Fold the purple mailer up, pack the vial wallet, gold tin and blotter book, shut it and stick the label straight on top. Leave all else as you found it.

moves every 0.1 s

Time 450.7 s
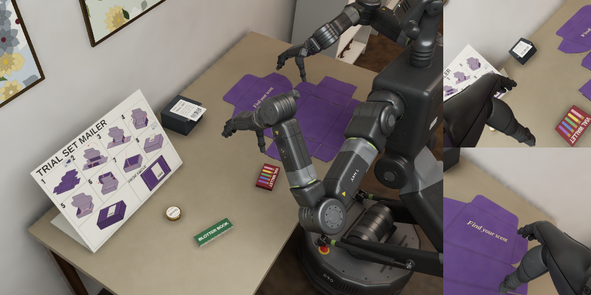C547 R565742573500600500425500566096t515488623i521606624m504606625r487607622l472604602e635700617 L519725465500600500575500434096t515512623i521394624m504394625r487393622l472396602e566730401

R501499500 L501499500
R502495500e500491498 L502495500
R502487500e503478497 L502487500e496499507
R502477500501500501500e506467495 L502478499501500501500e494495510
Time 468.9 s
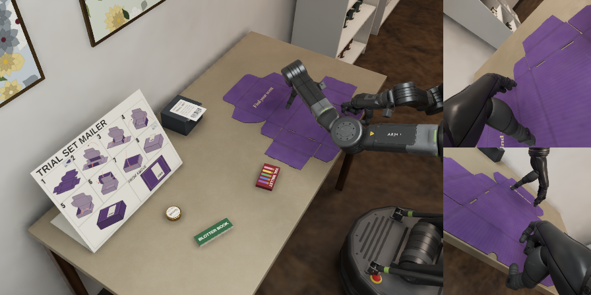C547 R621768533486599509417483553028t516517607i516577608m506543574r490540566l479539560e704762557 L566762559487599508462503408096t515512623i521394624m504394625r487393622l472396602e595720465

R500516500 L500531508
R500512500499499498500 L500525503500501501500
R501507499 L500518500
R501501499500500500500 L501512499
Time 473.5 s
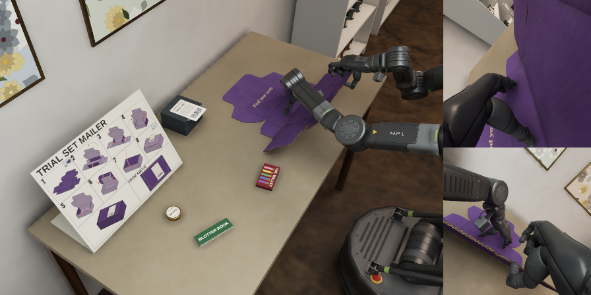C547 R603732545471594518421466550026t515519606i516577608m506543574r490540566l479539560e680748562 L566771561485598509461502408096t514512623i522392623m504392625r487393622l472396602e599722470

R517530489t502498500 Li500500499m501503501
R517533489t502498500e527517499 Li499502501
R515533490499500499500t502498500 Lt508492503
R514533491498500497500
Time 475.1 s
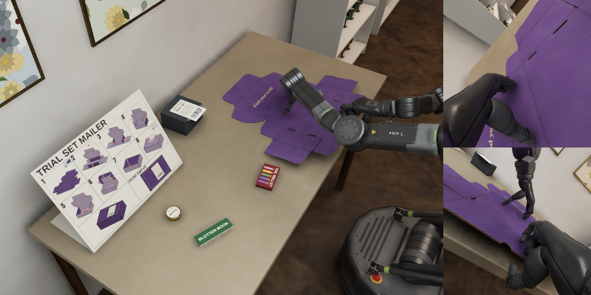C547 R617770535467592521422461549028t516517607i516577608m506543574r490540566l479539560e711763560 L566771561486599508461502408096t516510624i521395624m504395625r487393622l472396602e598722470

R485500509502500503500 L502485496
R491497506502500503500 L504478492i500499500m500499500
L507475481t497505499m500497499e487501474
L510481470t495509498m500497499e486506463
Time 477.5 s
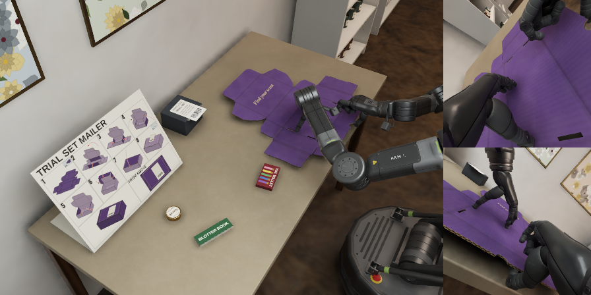C547 R613766538456585529428448546028t516517607i516577608m506543574r490540566l479539560e711762561 L575770538485599508461501408096t514513622i521394624m504393625r487393622l472396602e594732441

R489478506e487495504
R484479510e482494504 Lm500501500
R480482512e481494505 Lt506496501i501502501
R478487515e483493506 Li501503501
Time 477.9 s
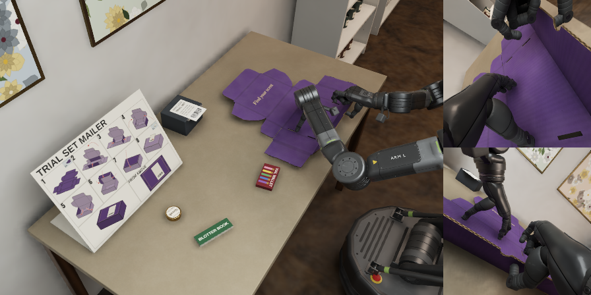C547 R607759542455584529429446545028t515517607i516577608m506543574r490540566l479539560e705760563 L575770538485599507462501408096t514512622i521393624m503392625r487393622l472396602e594732441

R478491517t501501498e486492507 Lt506495501
R479496520e489492508 Lt505497501m502502501
R481501520t501500498e493493508 Lt505497501i500502501m502502501
R485506517 Li500503501m502503501
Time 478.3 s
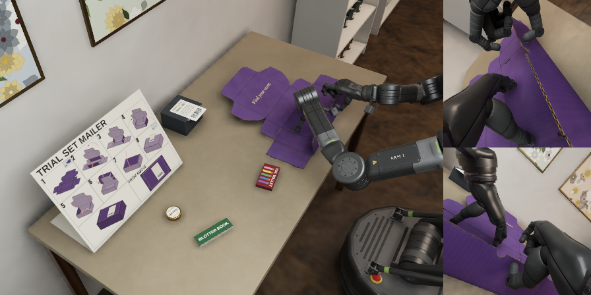C547 R598757549455584529429447546027t517518606i516577608m506543574r490540566l479539560e700757565 L575771538485599508462501408096t515511622i521395624m503392625r487393622l472396602e594732441

R490510513t499499499 Li500502500
R494512510 Lm503503501
R496513507 Lt506497501i500503501
R498512503t499498499 Li500506502
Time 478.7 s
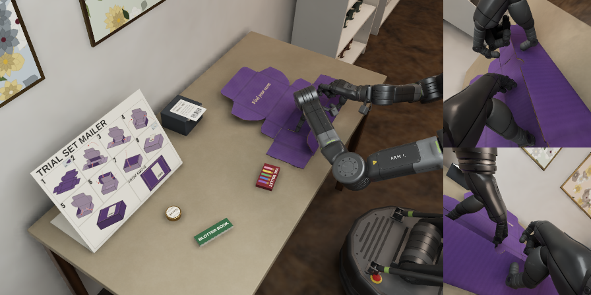C547 R596761552455584529429446546026t516519606i516577608m506543574r490540566l479539560e700756566 L575771538485599508461502408096t515512622i521396624m503393625r487393622l472396602e594732441

R500512502t499497500 Li500507503m503503501
R500511501 Lt506496501i500508502
R500509501 Li500506502
R500507500t501497500 Lt506497501i500505501
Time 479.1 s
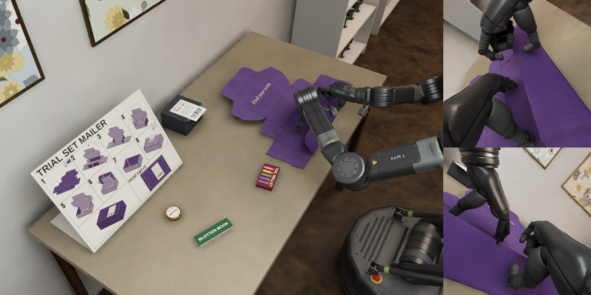C547 R596763552455584529429446546027t515518606i516577608m506543574r490540566l479539560e701757566 L575771538485598509461502408096t515512623i521398625m505393626r487393622l472396602e594733441

hold
R500505501t501497500 Lm501503500
hold
Rt501497500 Li500505501
R501501501t500491507i499506507 Li501506501
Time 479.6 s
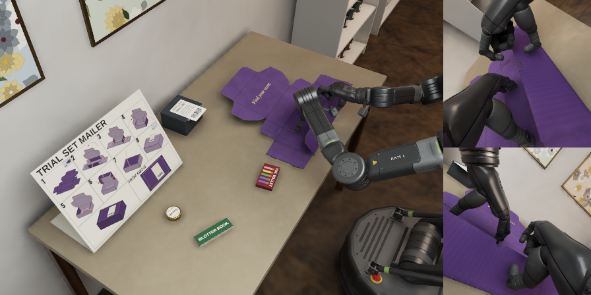C547 R596763552455584529429446546029t515516607i516577608m506543574r490540566l479539560e701757566 L575771538485599509461502408096t515512623i520398625m505395625r487393622l472396602e594733441

R503494502t500484514i499512515
R511490506t498479516i499516516 Li501509502m500501500
R521490511499500498500t496480509i500516509e515495515 Li501510503
R530494516t500485502i501513502e525494519 Li501511503
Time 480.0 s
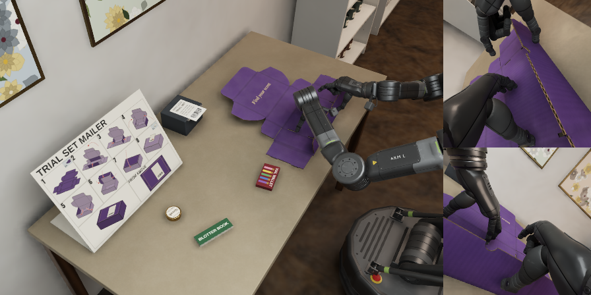C547 R603758555456585528428448546065t513491623i515598625m506543574r490540566l479539560e704756569 L575771538485599509461503408096t515512623i520399625m505395625r487393622l472396602e594733441

R536497520499500498500t501492499i501510499e534493520 Lt506497500m499500500
R538502522499500497500e540491520 Li501509502m499499500
R537505523498500497500t501500500e542488519 Lt507497500
R530504524t500501501e539486518 Lt503496501
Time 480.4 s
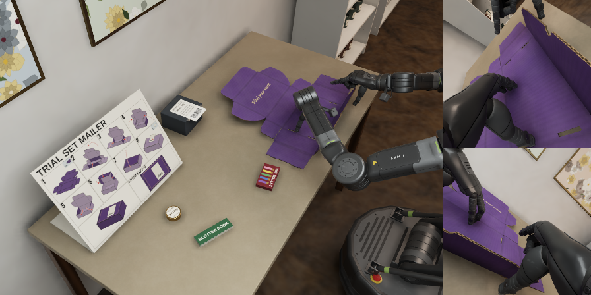C547 R618759565458587526427451547073t515487622i516605624m506543574r490540566l479539560e721752578 L575771538486599509461503408096t515512622i521398625m504394625r487393622l472396602e594733440

R523499526500500500500e533484517 Lt501495501m500499500
R512502522501500501500e523487511
R502512514e513495503 Lt503495501
R497514507e505500499 Lt506496501
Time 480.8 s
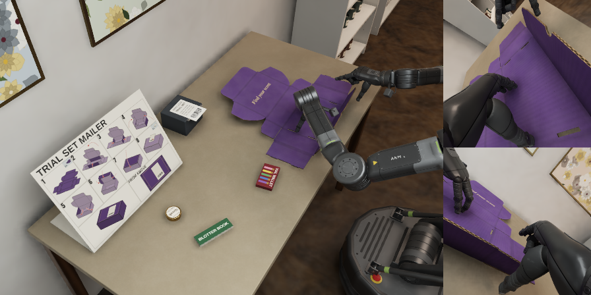C547 R623762573457586527427450547072t515487623i516605624m506543574r490540566l479539560e731747583 L575771538485599509461502408096t514512622i520398625m504394625r487393622l472396602e594733440

R497508502 Lt505495501
hold
R499500500 Li502509502
Li502510502
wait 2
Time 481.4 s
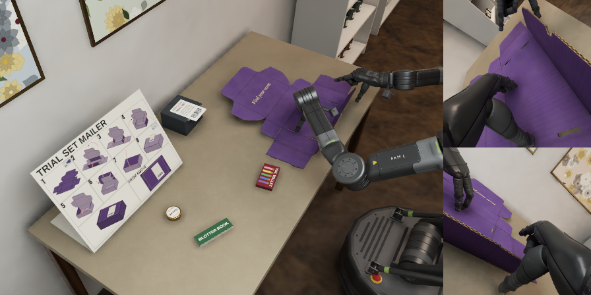C547 R623763574457586527427450547072t515487623i516605624m506543574r490540566l479539560e732747583 L575771538485599509461502408096t515512622i521398625m504394625r487393622l472396602e594733440

R487498510500498499500
R477497520500495499500 Li502511502
R477497519500496500500
R483497512
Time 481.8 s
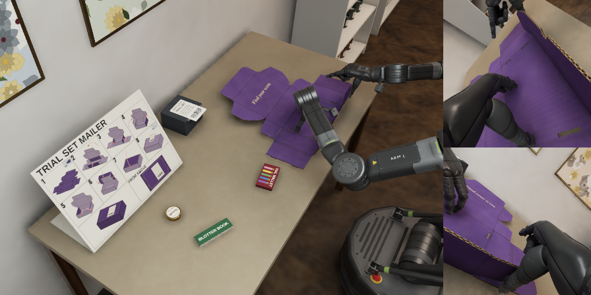C547 R615762580457587525425450543072t515487623i516605624m506543574r490540566l479539560e728745585 L575771538486599509461503408096t515512622i521399625m504394625r487393622l472396602e594733440

R484496507t500501500 Li501512503
R481496505500500499500
R476497502499498497500e475495504
R472498499497496494500 Li501510502
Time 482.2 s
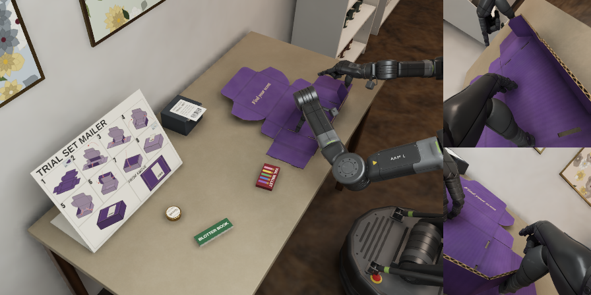C547 R606761582459588523422453542072t515487622i516605624m506543574r490540566l479539560e720744586 L575771538485599509461503408096t515512622i521399626m504394625r487393622l472396602e594733440

R470500494495495491500t500502501 Li501509502
R470501489494495489500
R473502483494494488500
R477504479494494487500
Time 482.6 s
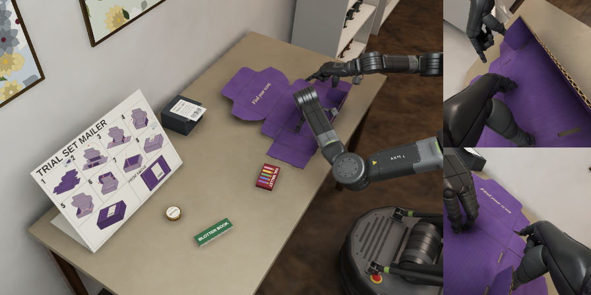C547 R595762576473596512413470538071t515488623i516605624m506543574r490540566l479539560e704741586 L575771538486599509461503408096t515512622i521399626m504394625r487393622l472396602e594733440

R483505478495495488500
R488505477495495489500 Li501509502
R493506476495495489500
R497506476496495489500t501500500
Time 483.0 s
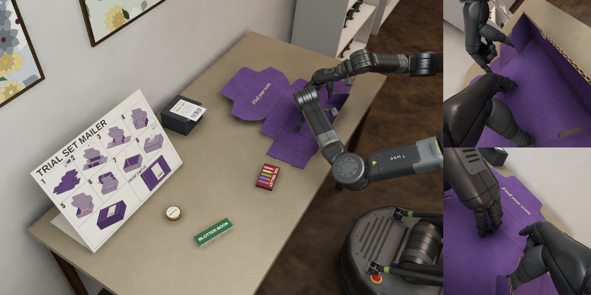C547 R591765565489599504406489533070t514489623i516605624m506543574r490540566l479539560e692739583 L575771538486599509461503408096t515512622i521399626m504394625r487393622l472396602e594733440

R501505479498496492500t502500500
R504504482499498496500 Li501508502
R505502486
R505502491499500499500
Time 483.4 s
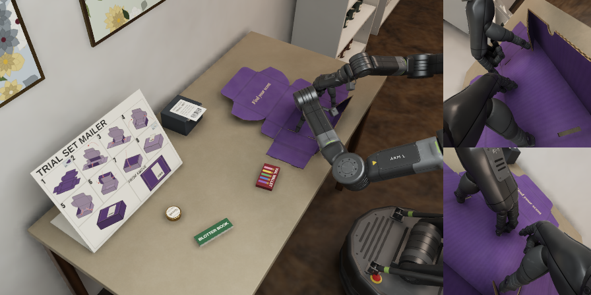C547 R593766558495600502405494530070t515489623i516605624m506543574r490540566l479539560e689739581 L575771538486599509461502408096t515512622i521399626m504394625r487393622l472396602e594733440

Rt502498499
hold
hold
Rt501498499 Li501507501
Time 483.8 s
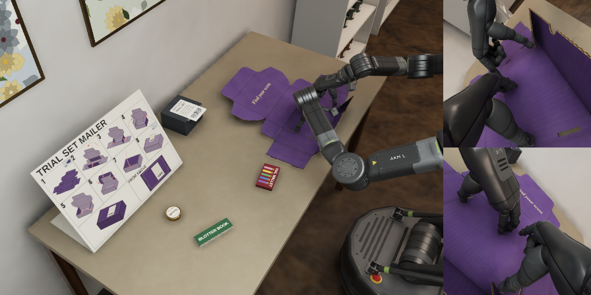C547 R594767558496600502405495530071t516488623i516605624m506543574r490540566l479539560e689739580 L575771538486599509461502408096t515512622i521399626m504394625r487393622l472396602e594733440

Rt502499499
Rt501500500
R500500499t500502500 Li501509502
Rt498504501 Li500511503
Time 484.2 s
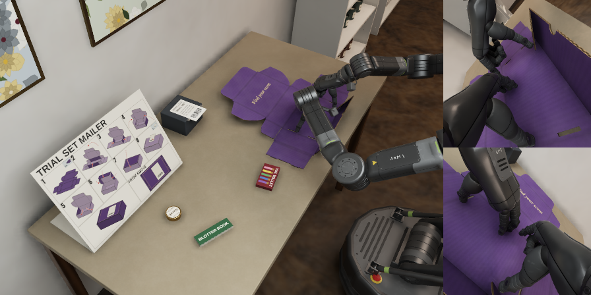C547 R594767558496600502405495530069t516490623i516605624m506543574r490540566l479539560e689739580 L575771538486599509461502408096t515512622i521398625m504394625r487393622l472396602e594733440

Li500512503
Rt502501501 Li500511502
Rt499501500 Li501510502
Rt504500500
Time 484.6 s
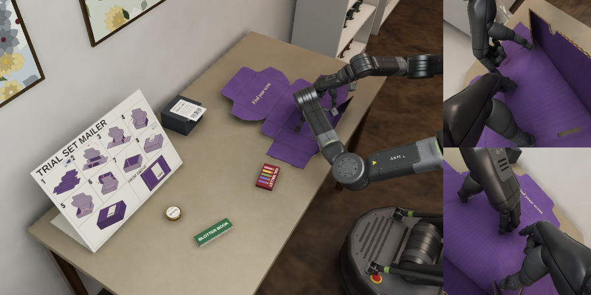C547 R594767557496600502405495530066t515493623i516605624m506543574r490540566l479539560e689740580 L575771538486599509461503408096t515512622i521399625m504394625r487393622l472396602e594733440

R499500501t501507502i499497501
R495498510501501502500t500510501i499492501e501495505
R492495522502502504500t499512498i500488501
R497492531503504509500t499510492i500488498
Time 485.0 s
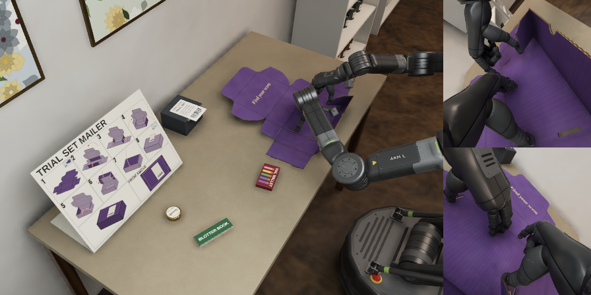C547 R591765564491600504406491532049t515505623i515594625m506543574r490540566l479539560e690738582 L575771538486599509461503408096t515512622i521399625m504394625r487393622l472396602e594733441

R504489535505506513500t500510485i500489491
R514488534506507515500t500510485i500487484
R520487529506507514500t500505491i501489485
R523483521505505510500t500504495i500497492
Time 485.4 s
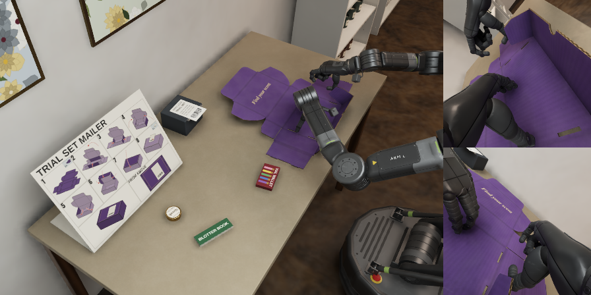C547 R597760578472595513413469539030t516515608i516578609m506543574r490540566l479539560e703740587 L575771538486599509461503408096t515512622i521399625m504394625r487393622l472396602e594733440

R520480514503502507500t500501500i500501501
R508487509502490503500t500506499i500496500m500500498r500500498l500500498
R496496508503479499500t500501500i500498499m500501500r499500500l501500500
R491500509503474497500t500504499i501495497m500500499r500500499l500500499
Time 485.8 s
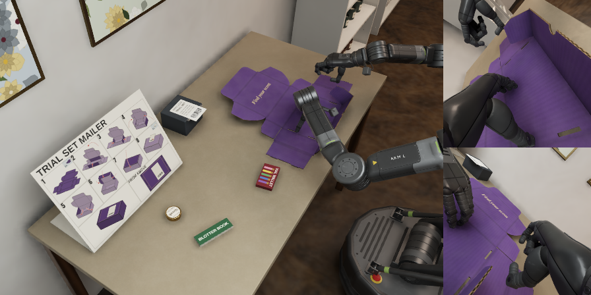C547 R599755582467594511409465521026t516519607i516576609m506544573r490540565l479539559e712735592 L575771538486599509461503408096t515512622i521399625m504394625r487393622l472396602e594733440

R490501509502473497500t500498500i500501499m500500501r500500501l500500501
R489502510503472498500t500498499
R488503511504472500500
R488504512504474502500
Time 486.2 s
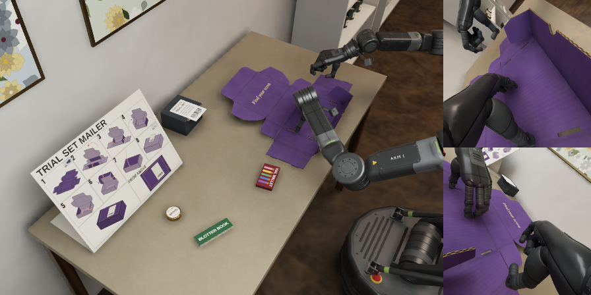C547 R595757586466594503408467481028t516517606i516576608m506544574r490540566l478539560e711724598 L575771538486599509461503408096t515512622i521399625m504394625r487393622l472396602e594733440

R487505513505476503500
R485507514507477505500 Li500510502
R484509515508477507500
R484512516509477509500
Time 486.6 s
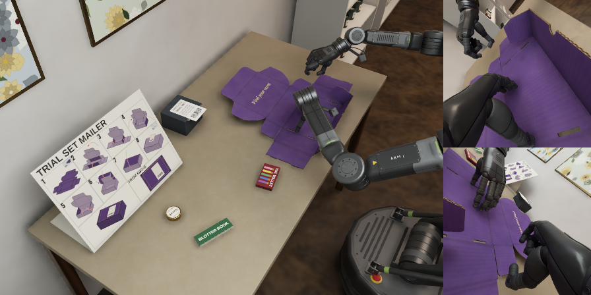C547 R588760593458591499423464448028t516517606i516577608m506544574r490540566l478539560e703724597 L575771538486599509461503408096t515512622i521399625m504394625r487393622l472396602e594733440

R483514518511478512500
R483515517511480513500
R484515516510482512500 Li501510502
R487512513508486510500
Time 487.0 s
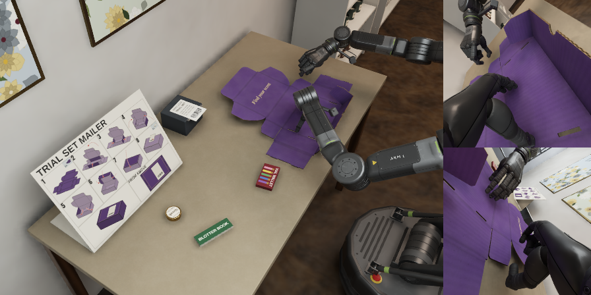C547 R581766600443582496449460424028t516517606i516577608m506544574r490540566l478539560e688727589 L575771538486599509461503408096t515512622i521399625m504394625r487393622l472396602e594733440

R493507507505492505500
hold
R500499501501500500500
hold
hold
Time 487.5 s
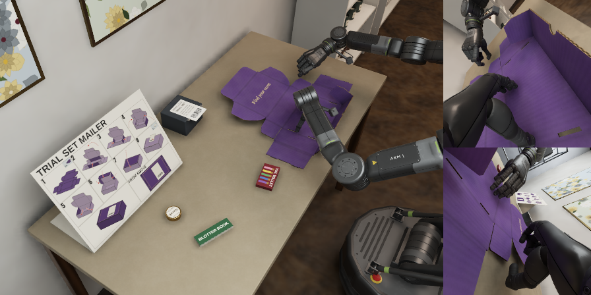C547 R580767601440580496453461421028t516517606i516577608m506544574r490540566l478539560e682725586 L575771538486599509461503408096t515512622i521399625m504394625r487393622l472396602e594733440

hold
hold
hold
hold
hold
hold
hold
hold
hold
hold
hold
hold
hold
hold
hold
hold
Li500510502
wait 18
R496510499505504495500
R493518498509506492500
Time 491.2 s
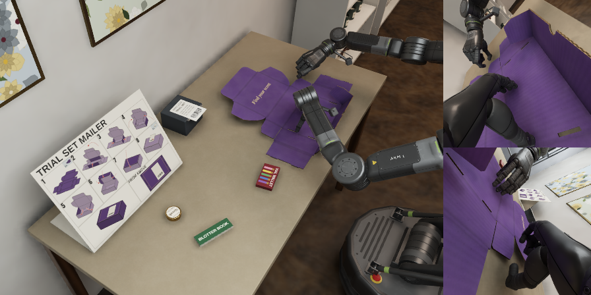C547 R579770601444583502449467421028t516517606i516577608m506544574r490540566l478539560e682726586 L575771538486599509461503408096t515512622i521399625m504394625r487393622l472396602e594733440

R493515496507504494500
R494507496
R495503495
R496502493
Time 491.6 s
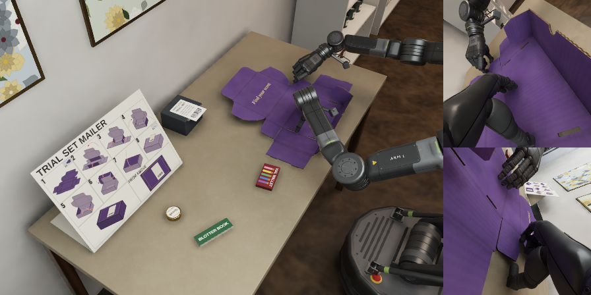C547 R577773599447584507446472421028t515517606i516577608m506544574r490540566l478539560e681726585 L575771538486599509461503408096t515512622i521399625m504394625r487393622l472396602e594733440

R498501493
R500500495499500500500 Li501510502
R501496496497499502500t502499501
R501492497494498505500t503500500
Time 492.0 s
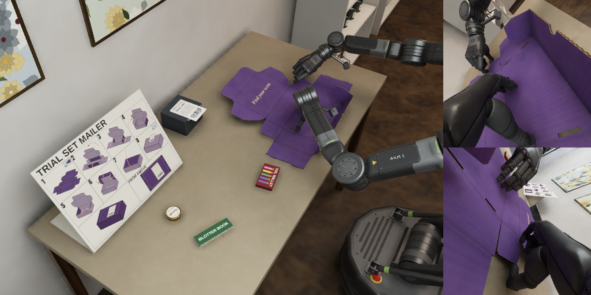C547 R577772598445584504447469421029t515516607i516577608m506544574r490540566l478539560e682727585 L575771538486599509461503408096t515513622i521399625m504394625r487393622l472396602e594733440

R502487497491497508500
R502484496488496508500 Li501510502
R501479494485497507500
R499475490484499504500
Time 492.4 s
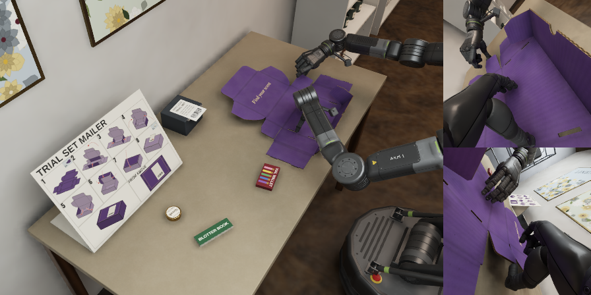C547 R577764596437577487454450427029t517516607i516577608m506544574r490540566l478539560e681727584 L575771538486599509461503408096t515512622i521399625m504394625r487393622l472396602e594733440

R494476485487503498500e505498504
R489479480491506492500
R485484477493508489500
R484491476494509489500t500501500
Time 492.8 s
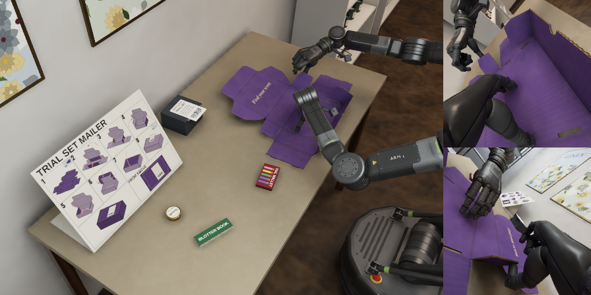C547 R573757588446582482441448438028t517517607i516577608m506544574r490540566l478539560e682726586 L575771538486599509461503408096t515512622i521399625m504394625r487393622l472396602e594733440

R483496476495509491500
R483498476497508493500t499501500
R483503477499508495500
R484507478500508498500
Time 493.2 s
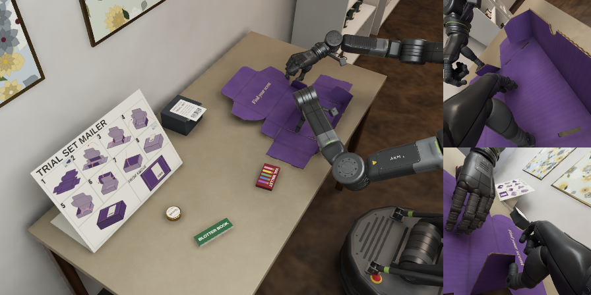C547 R566758578452586486429452448028t516517607i516577608m506544574r490540566l478539560e680725585 L575771538486599509461503408096t515512622i521399625m504394625r487393622l472396602e594733440

R485511481500507499500e495503495
R488513485500505500500e494503493 Li500510502
R491512489e494504492
R493512492t500499500
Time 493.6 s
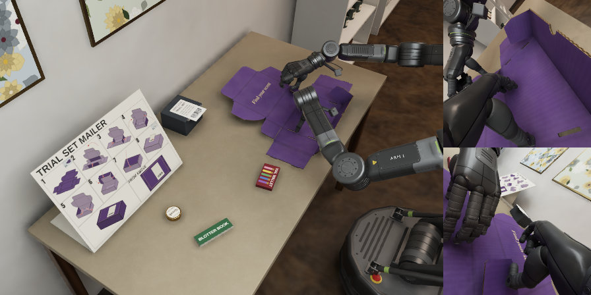C547 R561763572451586488426452452027t516518607i516577608m506544574r490540566l478539560e677727582 L575771538486599509461503408096t515512622i521399625m504394625r487393622l472396602e594732440

R495510495
R498504498
R504492504
R510480511
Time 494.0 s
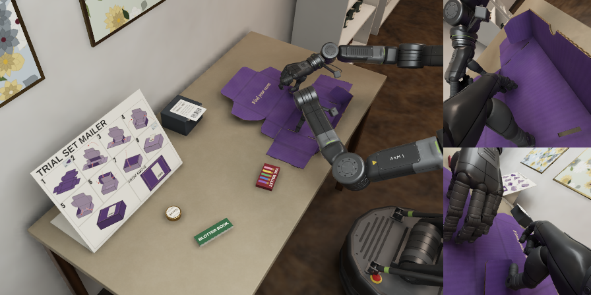C547 R562762572451586488426452452028t516517607i516577608m506544574r490540566l478539560e677728581 L575771538486599509461503408096t515512622i521399625m504394625r487393622l472396602e594733440

R514478517500497500500
R516483519501493499500
R516491521501492499500
R515496521501492500500
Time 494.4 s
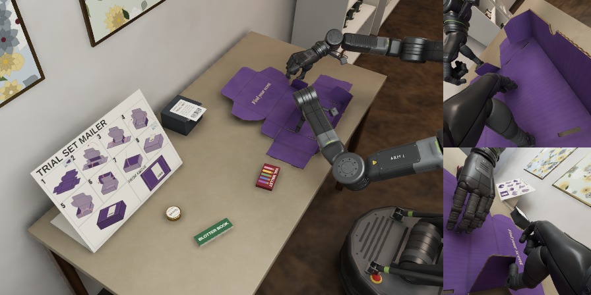C547 R568756581453587485431453445028t516517607i516577608m506544574r490540566l478539560e680724585 L575771538486599509461503408096t515512622i521399625m504394625r487393622l472396602e594733440

R514498519503491501500
R512498516504490502500
R508499509503493502500
R503500502
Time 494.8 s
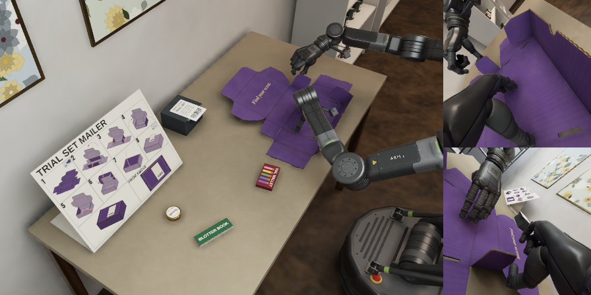C547 R573756587452586483439454436028t516517607i516577608m506544574r490540566l478539560e680723586 L575771538486599509461503408096t515512622i521399625m504394625r487393622l472396602e594733440

hold
hold
R518494506501497497500 L500502497
R538489512502494494500e528492521 L498492498
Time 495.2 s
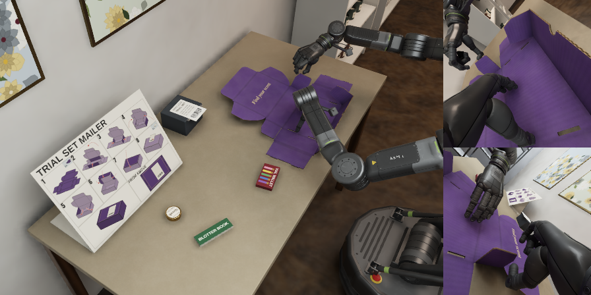C547 R578755589455588483439456434028t516517607i516577608m506544574r490540566l478539560e682722588 L574770538486599508461502408096t517509623i521403626m504394625r487393622l472396602e594732440

R552489516503493493500e537491525 L488483507500499500500
R558494514502492492500e538493521 L477477517501497500500t499502501i501499500
R559505512501493490500 L468484525500497500500t497503501i500489498
R558515510500494489500 L463496527500497500500t497503500i500487497
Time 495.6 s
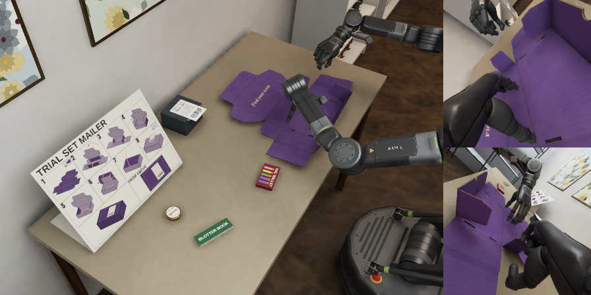C547 R602755595468593482442466426028t516517607i516577608m506544574r490540566l478539560e699720597 L563764546487599508464502407096t516510624i521401626m504394625r487393622l472396602e592726450

R555522507500495489500 L474511520500497500500t498502499i500490497
R553526506500496489500 L485521510
R545523504499497490500 L495521503
R535517502499498492500 L499514499t500501500
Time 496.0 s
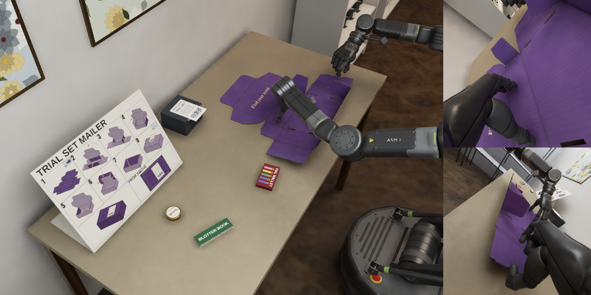C547 R623765599483597481441474423028t516517607i516577608m506544574r490540566l478539560e713721600 L557771550487599508466503406096t515513622i521398625m504394625r487393622l472396602e594724460

R520509500 L500508498i500496499
Li500495498
R499501499500500499500 Li500495498
Lt501499500i500496498
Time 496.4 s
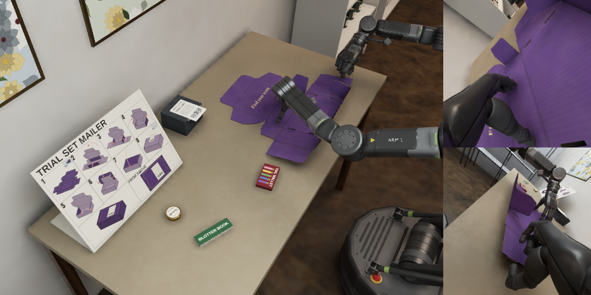C547 R627767599485597481441476423028t516517607i516577608m506544574r490540566l478539560e716721600 L557771550486599508466503406096t515514623i521395624m504394625r487393622l472396602e595724461

R500501499 Li500497499
R501511497e500501500 Lt500497501i500500501
R501521495500499500500
R497515490498499502500 L500508497m499499501
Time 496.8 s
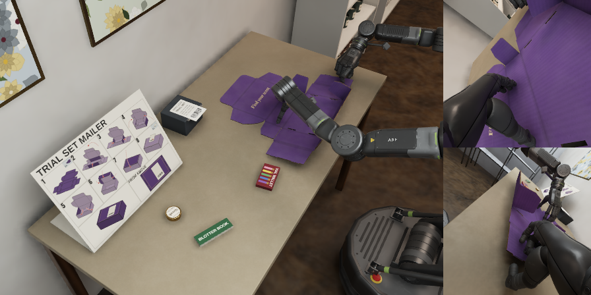C547 R627773597486597480441475423028t516517607i516577608m506544574r490540566l478539560e715722600 L557771550486599508466503406096t515514622i521394624m504394625r487393622l472396602e595724461

R493503484496500504500 Lt500496501i500501500
R491495484494500505500
R491491486492500506500
R490481493491500507500 Lt501495501
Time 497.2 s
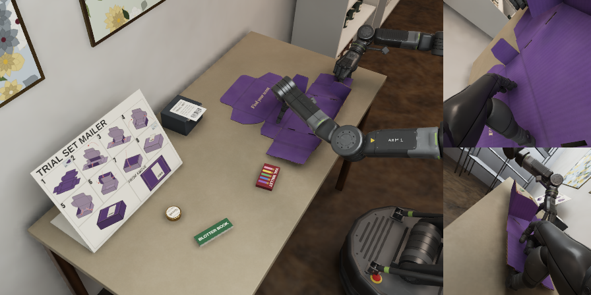C547 R623770591478593470444463426028t516517607i516577608m506544574r490540566l478539560e715726598 L557771550486599508466503406096t515514622i521397625m504394626r487393622l472396602e595724460

R490472498491500507500 Lm499499500
R489465500492500506500 Li500496499
R486461497494500505500 Lt501494502
R482459491495500504500e490490504
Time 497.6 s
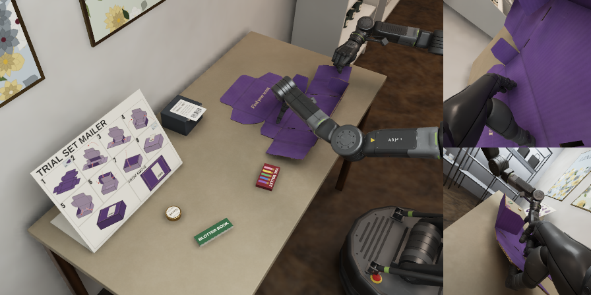C547 R617754590470587460448450431029t516516607i516577608m506544574r490540566l478539560e712725598 L557771550486599508466503406096t515513622i521395624m504393625r487393622l472396602e595724461

R478459484496500503500t500501500 Lt501493502i501497499
R475462478496500502500 Lt501493501
R474466474496500503500 Lt501494501
R474474471 Li499500500
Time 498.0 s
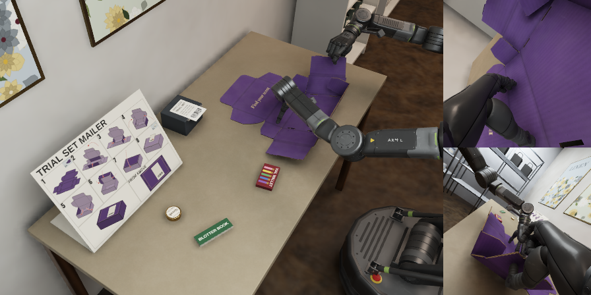C547 R607739580467583455450444434028t516517607i516577608m506544574r490540566l478539560e706722599 L557771550486599507466502406096t515513622i522392623m504392625r487393622l472396602e594724460

R475481469498500502500 Li500501500
R479488473e487498497
R486493481 Li500501500
R501500501501501500500 Lm499501501
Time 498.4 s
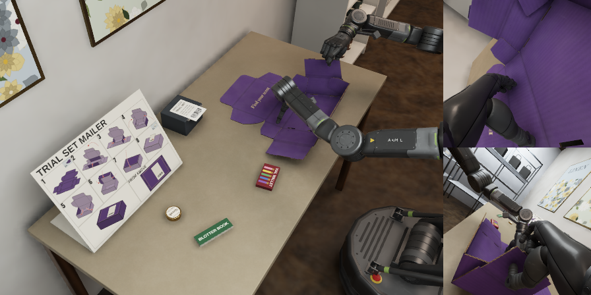C547 R600735570466582454450443434029t516517607i516577608m506544574r490540566l478539560e700721597 L557771550486599507466502406096t515513622i521394624m504392625r487393622l472396602e594724461

R515505520502500499500t499501499 Lm499502501
R523511531502500498500
R525516533503500497500
R525520533504500496500
